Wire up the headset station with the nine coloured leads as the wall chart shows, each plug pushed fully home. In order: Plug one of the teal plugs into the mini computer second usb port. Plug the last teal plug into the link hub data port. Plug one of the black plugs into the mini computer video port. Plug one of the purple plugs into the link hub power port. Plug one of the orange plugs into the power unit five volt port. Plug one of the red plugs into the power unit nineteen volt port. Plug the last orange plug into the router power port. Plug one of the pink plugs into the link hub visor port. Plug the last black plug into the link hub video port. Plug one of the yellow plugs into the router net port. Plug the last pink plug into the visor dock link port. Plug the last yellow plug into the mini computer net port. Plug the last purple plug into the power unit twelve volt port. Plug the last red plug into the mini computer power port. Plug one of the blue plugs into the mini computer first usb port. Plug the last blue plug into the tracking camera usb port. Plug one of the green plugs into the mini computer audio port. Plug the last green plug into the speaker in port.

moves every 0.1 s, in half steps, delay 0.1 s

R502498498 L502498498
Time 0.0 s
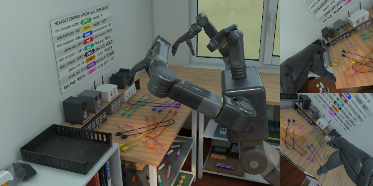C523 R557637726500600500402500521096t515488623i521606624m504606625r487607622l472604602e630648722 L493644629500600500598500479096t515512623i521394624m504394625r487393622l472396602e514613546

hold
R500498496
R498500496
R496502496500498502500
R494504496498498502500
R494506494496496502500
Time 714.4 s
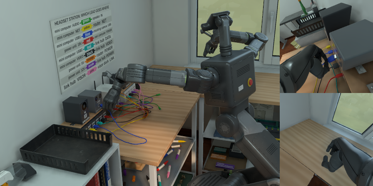C523 R600662795460591508520500598006t518532607i518563607m507544574r490540566l479539559e688640784 L438702681469594514534497594000t516462606i519448609m507455563r490457556l478458551e487632629

Lt504483490i504516488r500499499
L498496500t504481487i504519485
Lt505478484i505521482
L500496500t506475482i506523480
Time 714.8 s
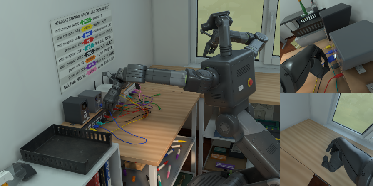C523 R600662795460591508520500598006t518532607i518563607m507544574r490540566l479539559e688640784 L438702681469594514533497594000t516461606i519448609m507455563r490457556l478458551e487631629

Lt506473479i506525477
Lt507471476i507527474
hold
hold
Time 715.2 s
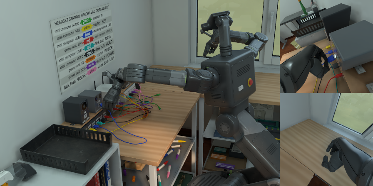C523 R600662795460591508520500598006t518532607i518563607m507544574r490540566l479539559e688640784 L438701681469594514533497594000t516460606i519448609m507455563r490456555l478458551e487631629

L502498498500498496500i508527473
L504498498502498494500
L504502498503494490500t506473477i507527475
L504506498503492488500t505476481i506524479m500499499l500500499
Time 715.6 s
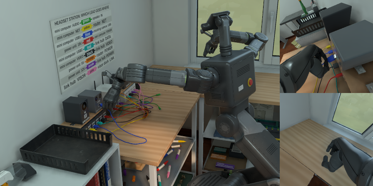C523 R600662795460591508520500598006t518532607i518563607m507544574r490540566l479539559e688640784 L438701681470594514533496594000t516460606i519447609m507455563r490456555l478458551e487631629

L502506498501494490500t505479485i505521483m500499498r500499498l500499498
L502504496t504483489i504518487
Lt504485490i504516488r500500499l501500500
Lm500501501r500500501
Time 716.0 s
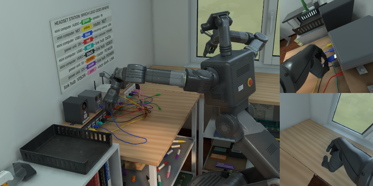C523 R600662795460591508520500598006t518532607i518563607m507544574r490540566l479539559e688640784 L439703681476596514529493595000t516461607i519448609m507454561r490456554l477457549e487632630

L500498498
hold
hold
hold
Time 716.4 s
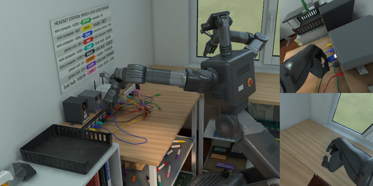C523 R600662795460591508520500598006t518532607i518563607m507544574r490540566l479539559e688640784 L439703681476596514529493596000t516461607i519448609m507455562r490456555l478457550e487632630

hold
L502496498
L502494500
hold
L500494500
hold
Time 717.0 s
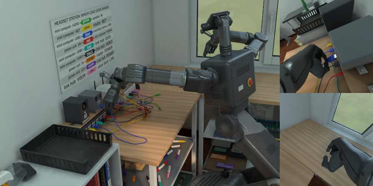C523 R600662795460591508520500598006t518532607i518563607m507544574r490540566l479539559e688640784 L439703681476596514529493595000t516461607i519448609m507455562r490456555l478457550e487632630

L500494500
hold
L500494502
Lt504481487i505518485m500500501r500501501l500501501
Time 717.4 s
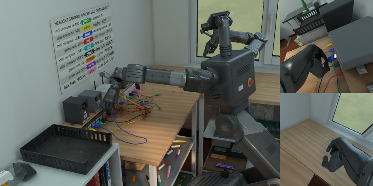C523 R600662795460591508520500598006t518532607i518563607m507544574r490540566l479539559e688640784 L439702681476596514529493596000t516461607i519448609m507455562r490456555l478457550e487632630

L498496500t504479485i505521483
L496496500t505476482i506523480
L496498500t506474479i507525477
Lt506472476i507527474
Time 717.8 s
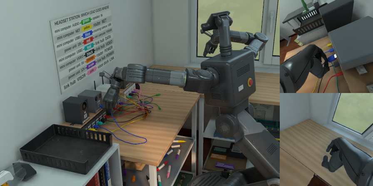C523 R600662795460591508520500598006t518532607i518563607m507544574r490540566l479539559e688640784 L439702681476596514529493596000t516461607i519448609m507455563r490457556l478458551e487632631

Lt507471475i508528472
hold
hold
L498492500500500502500
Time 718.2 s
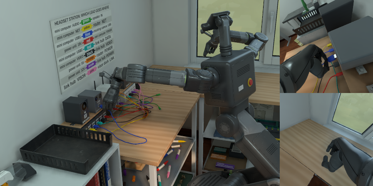C523 R600662795460591508520500598006t518532607i518563607m507544574r490540566l479539559e688640784 L439702681476596514529493596000t516460607i519447609m507455563r490457556l478458551e487632631

L498488498
L498486498502500504500
L498486498
L498486500
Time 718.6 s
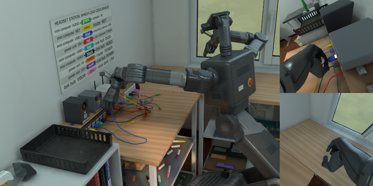C523 R600662795460591508520500598006t518532607i518563607m507544574r490540566l479539559e688640784 L439701681474596514529493596000t516460607i519447609m507455563r490457556l478458551e487632630

L496484500
L496486500502500502500
hold
hold
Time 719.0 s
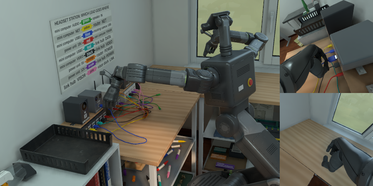C523 R600662795460591508520500598006t518532607i518563607m507544574r490540566l479539559e688640784 L439700681474595515529493596000t515460607i519447609m507455563r490457556l478458551e488631629

hold
hold
L496490502502500504500
L494486502
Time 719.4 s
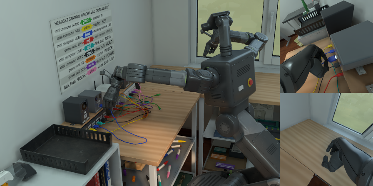C523 R600662795460591508520500598006t518532607i518563607m507544574r490540566l479539559e688640784 L439700681474595515529493596000t515460607i519447609m507455563r490457556l478458551e488631629

L494484502502500504500t508471473i508529471
L492484501502500504500
L492486501502500504500
L490488503502500504500
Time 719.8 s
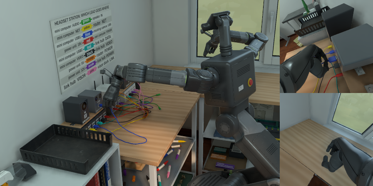C523 R600662795460591508520500598006t518532607i518563607m507544574r490540566l479539559e688640784 L438698681472595515529494596000t514460607i519447609m507455563r490457556l478458551e488630629

hold
hold
hold
L489494507502500506500
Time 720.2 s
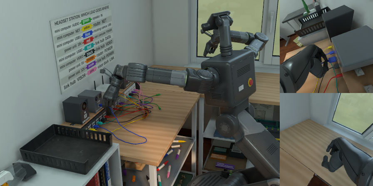C523 R600662795460591509520500598006t518532607i518563607m507544574r490540566l479539559e688640784 L438697681471595515529494596000t513459607i519446609m507455563r490457556l478458551e488630629

L487496509503500512500
L485496511505500516500
L483498513507500519500
L481496515505502514500
